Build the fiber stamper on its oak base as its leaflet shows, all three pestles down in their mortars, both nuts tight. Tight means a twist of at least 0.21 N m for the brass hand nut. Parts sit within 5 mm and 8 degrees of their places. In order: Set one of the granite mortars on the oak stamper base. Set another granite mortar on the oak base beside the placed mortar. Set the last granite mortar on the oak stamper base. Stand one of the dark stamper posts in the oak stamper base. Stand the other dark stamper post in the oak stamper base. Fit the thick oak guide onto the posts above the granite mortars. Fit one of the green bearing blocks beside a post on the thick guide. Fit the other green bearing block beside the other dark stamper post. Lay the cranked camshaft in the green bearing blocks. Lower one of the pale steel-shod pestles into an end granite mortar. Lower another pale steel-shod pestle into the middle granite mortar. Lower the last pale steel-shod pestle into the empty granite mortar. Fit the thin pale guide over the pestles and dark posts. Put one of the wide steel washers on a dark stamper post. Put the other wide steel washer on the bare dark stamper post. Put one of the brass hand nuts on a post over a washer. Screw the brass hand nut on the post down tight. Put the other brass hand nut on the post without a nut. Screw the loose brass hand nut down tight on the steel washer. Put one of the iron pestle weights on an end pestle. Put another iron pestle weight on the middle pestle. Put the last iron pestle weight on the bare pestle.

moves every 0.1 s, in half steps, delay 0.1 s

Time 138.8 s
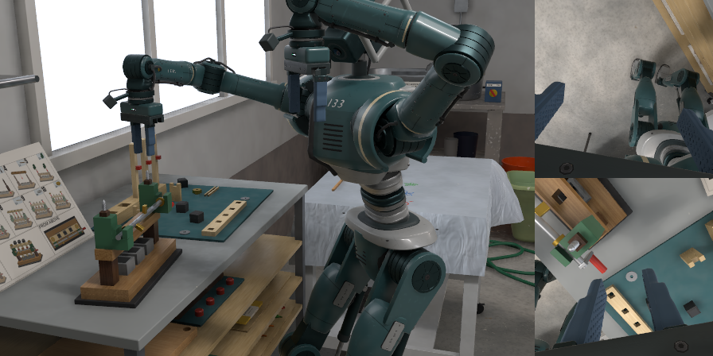C515 R418590647499600500425499566036e457550713 L518554550500600500464500593110e584524527

R478496605501536498500
R476496604500536500500
R476498604500536500500
R475498605502536501500
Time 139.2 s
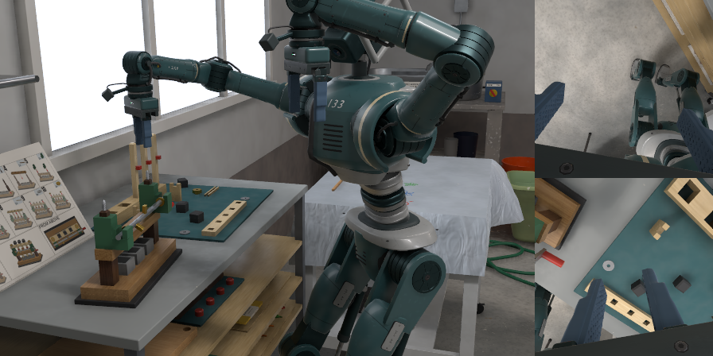C515 R413590667499600500443499582036e460551724 L518554550500600500464500593110e584524527

R476498604502534501500
R478498605501536498500
R477498606500536500500
R476498604500536500500
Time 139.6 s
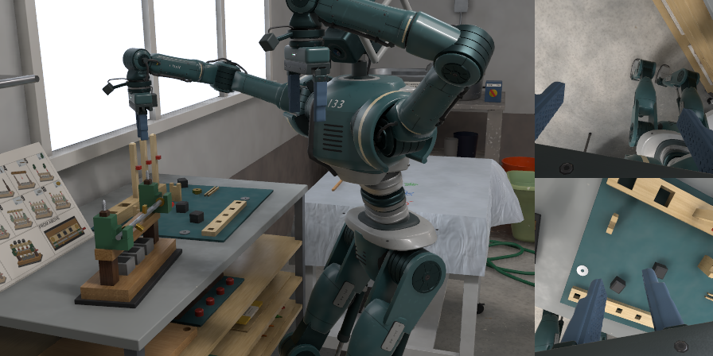C515 R408589690500600501467499594036e466553736 L518554550500600500465500593110e584524527

R476498604502536501500e518502529
R476498604502536501500e517498523
R475496605500536500500e512500516
R475498605500536500500e507500508
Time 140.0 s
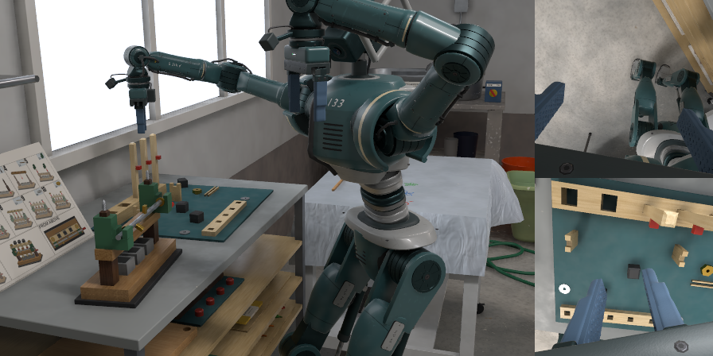C515 R403589713500600501494499600036e470554742 L518553550500600500465500594110e584524527

R477504602502534501500
R478516596502534501500
R483532575502526501500
R490546542502514501500
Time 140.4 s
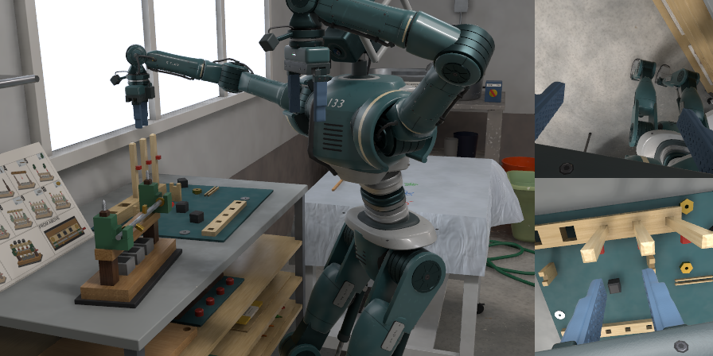C515 R398590735500600500520500598036e471554743 L518554550500600500465500593110e584524527

R496540516
R498520503
R498504499500500500500
hold
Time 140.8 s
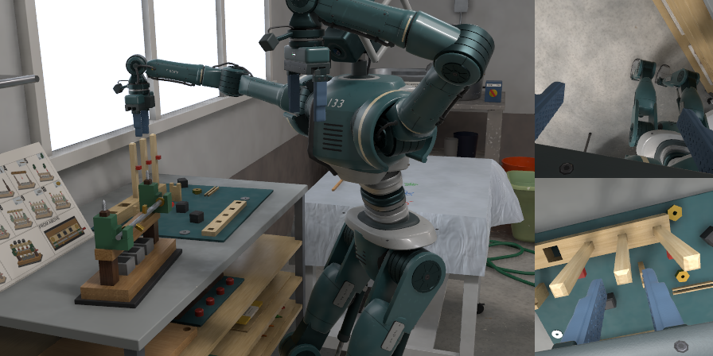C515 R397597741500600501526499596036e471557744 L518554550500600500465500593110e584524527

hold
R501522498
R502544497
R503554499498500499500
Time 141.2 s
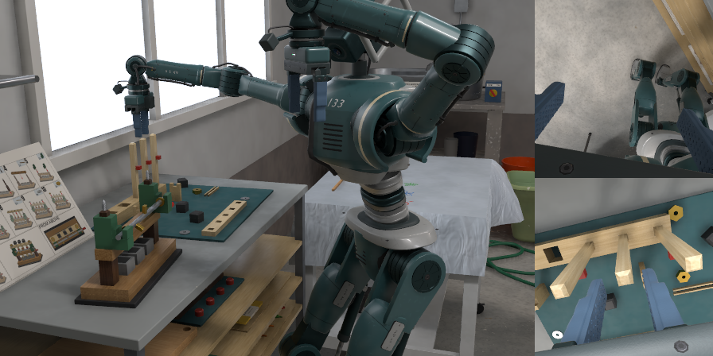C515 R397599741500600501526499596036e471558745 L518554550500600500465500593110e584524527

R501550498
R500538500
R500524500
R500512500
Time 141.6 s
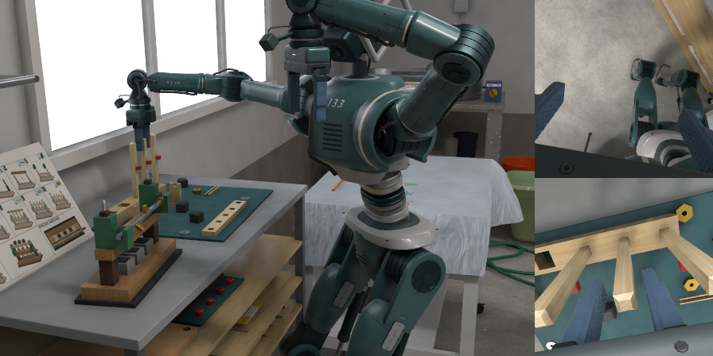C515 R397610741500600500527500596036e472562746 L518554550500600500465500593110e584524527

hold
hold
R500500500500500500471
hold
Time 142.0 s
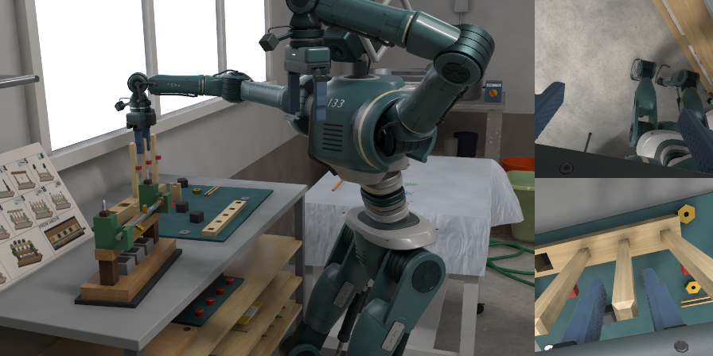C515 R397611741500600500526500596036e472562747 L518554550500600500465500593110e584524527

hold
hold
hold
hold
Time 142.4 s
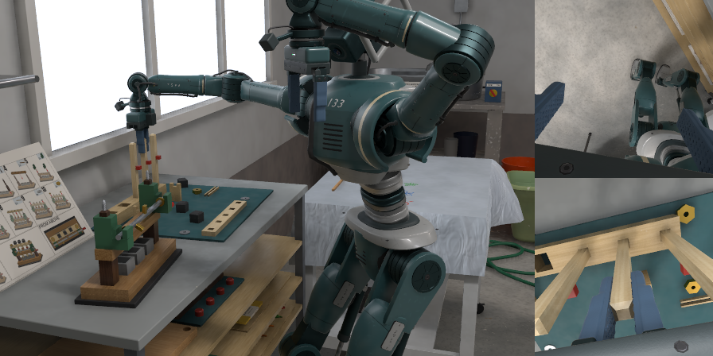C515 R397611741500600500526500596015e472562747 L518554550500600500465500593110e584524527

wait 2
R500468500
R501436498
R501410494499502502500
R501398489500504500500
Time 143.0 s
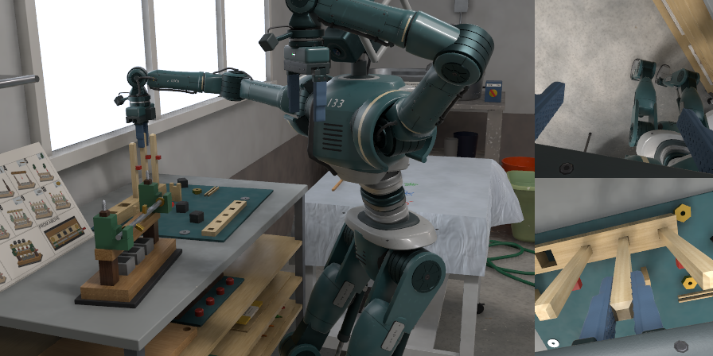C515 R397604741500600500526500596015e472560746 L517554550500600500465500593110e584524527

R505394480500508500500
R507396472500510500500
R507396467500512500500
R507396463500512500500
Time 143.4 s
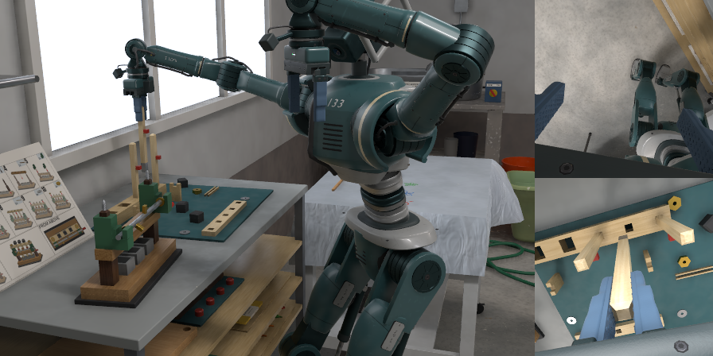C515 R398582737500600500532500595015e470552741 L518554550500600500465500593110e584524527

R506400460501512498500e491434442
R509408455501514498500e501424441
R514432439502522501500e508444465
R517468420502530501500e511474492
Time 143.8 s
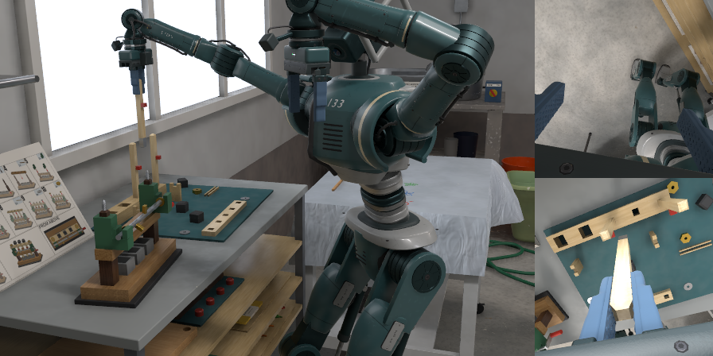C515 R400561728501600500541500591015e468538730 L517554550500600500464500593110e584524527

R519510410500532500500e508498511
R519536405498532499500e504510518
R520548403498534499500
R518546407498534499500
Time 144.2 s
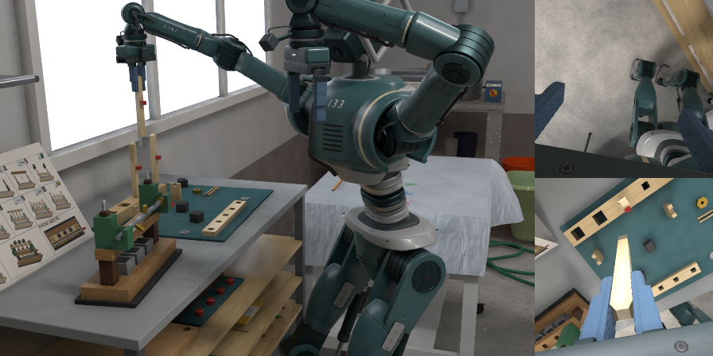C515 R404561707500600501563499578015e469536731 L517553550500600500465500594110e584524527

R516538422498528499500
R511528440500520500500
R506516469499510502500
hold
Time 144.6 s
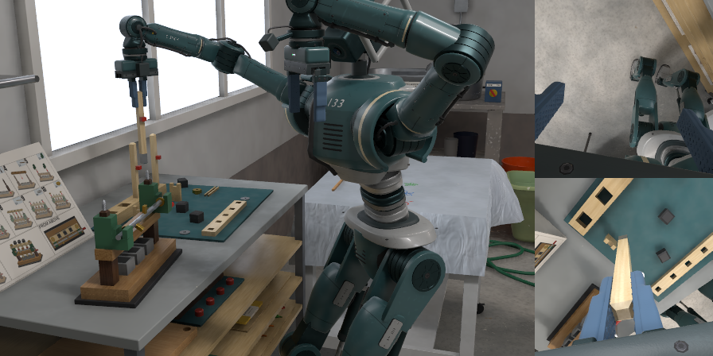C515 R407568692500600501576500565015e468537730 L518554550500600500465500593110e584524527

hold
hold
hold
B500500506
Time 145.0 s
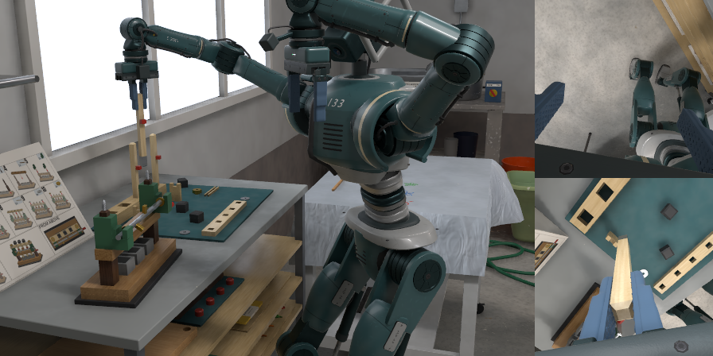C515 R407569691499600500577500564015e468538730 L518554550500600500465500593110e584524527

B500500517
B500500530
B500500542
B500500552
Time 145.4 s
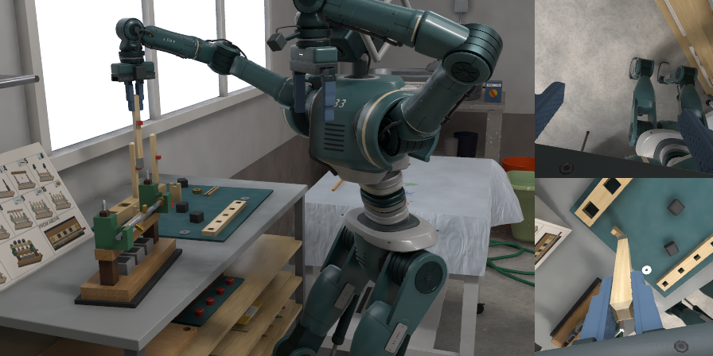C515 R405569684499600500573500568015e464538725 L522553548500600500460500592110e590524528

B500500561
B500500568
R501498498 B500500574
B500500577
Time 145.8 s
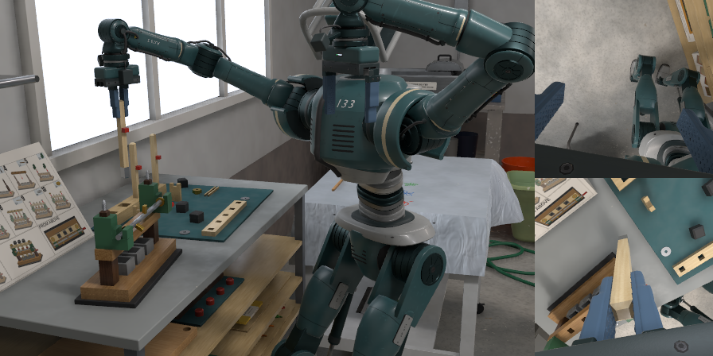C515 R401569651499600500558500581015e448538700 L543554542500600500442500582110e617524538

B500500577
B500500575
B500500572
B500500566
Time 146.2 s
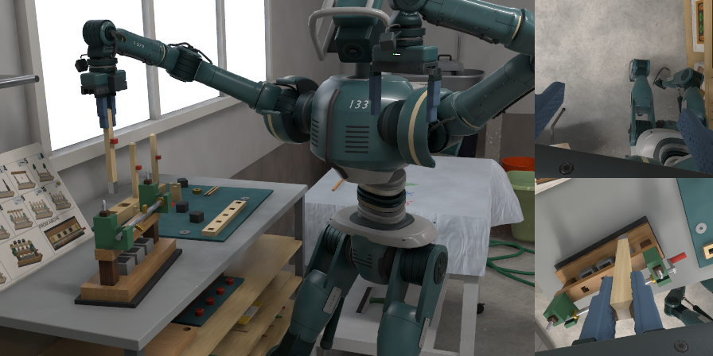C515 R404569614499600500538500593015e439538673 L568554540500600500425500566110e640524553

B500500559
B500500551
B500500540
B500500528
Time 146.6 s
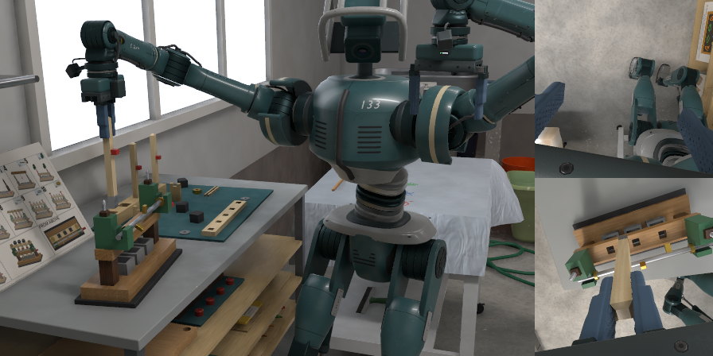C515 R411569590499600500523500597015e436538657 L584554542500600500416500554110e651524564

B500500515
hold
hold
hold
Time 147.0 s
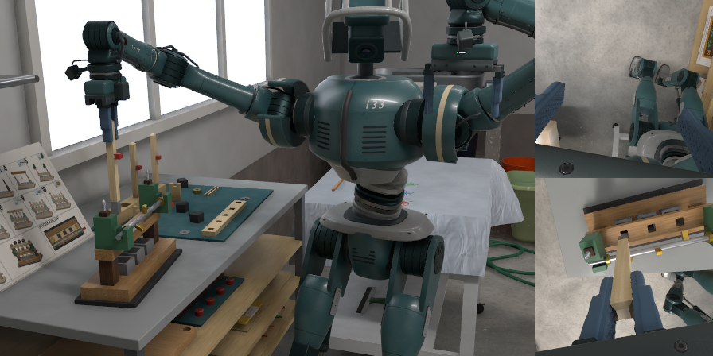C515 R414569582499600500517500598015e436538650 L590554544500600500413500549110e655524569

hold
hold
R500520500
R501540498
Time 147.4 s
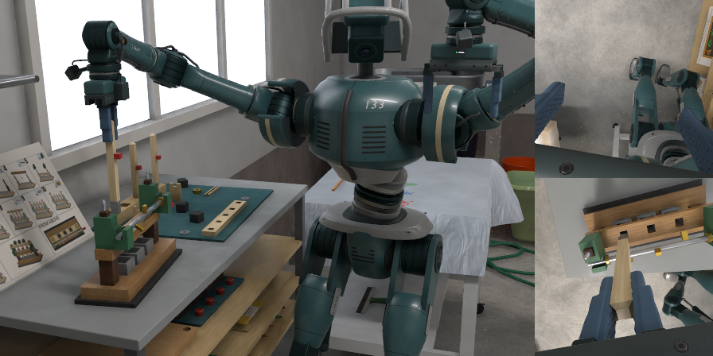C515 R414570582499600500518501598015e436538651 L590554544500600500413500549110e655524569

R500546500
R501538498
R502522501
hold
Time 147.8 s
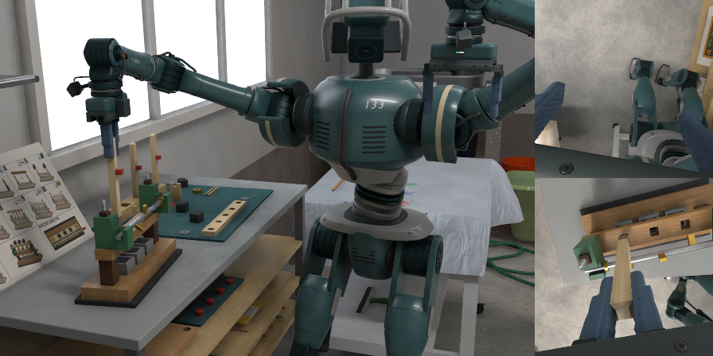C515 R414578582499600500518500598015e434541652 L590554544500600500413500549110e655524569

R500500500
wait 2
R503508499501500498500
R503516499
R502518501
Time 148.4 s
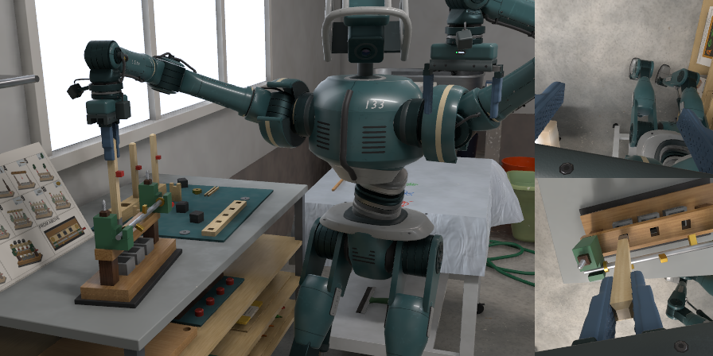C515 R415580581500600500518500598015e434543652 L590554544500600500413500549110e655524569

R500516500
R500514500
R500512500
hold
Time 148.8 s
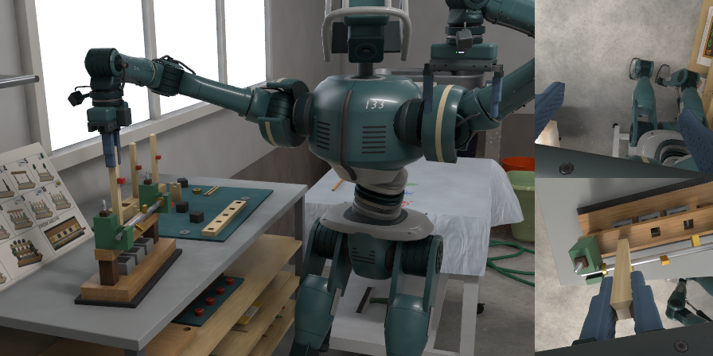C515 R415583581500600500518500598015e433544653 L590554544500600500413500549110e655524569

hold
R500500500
hold
R500502500
R500516500
